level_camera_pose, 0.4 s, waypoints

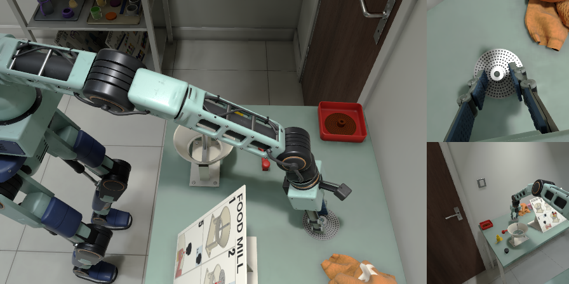R 246 859 375, 37 92 -10, -29 1 -96, 40. Camera 888, -2 82 58, 100 2 0
R562715344537592490471501404040

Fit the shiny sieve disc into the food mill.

R562715344537592490471501404000
